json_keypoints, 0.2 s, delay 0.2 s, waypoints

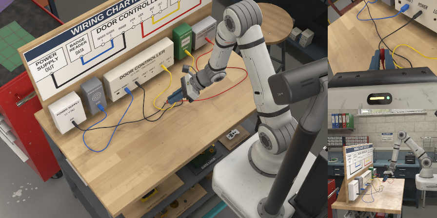R 515 91 102, 38 69 -61, 81 -57 -14, 11. Base. Camera -303 753 1517, 46 -35 -81, -63 -77 -3
{"arm": {"points": [469.9, 7.5, 176.1, 502.5, 99.6, 104.7, 527.6, 82.0, 100.2]}, "base": [0.0, 0.0, 0.000]}

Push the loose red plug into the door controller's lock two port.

{"arm": {"points": [502.8, 17.0, 184.8, 566.7, 90.4, 113.9, 578.8, 74.3, 111.1]}, "base": [-0.1, 0.0, 0.000]}
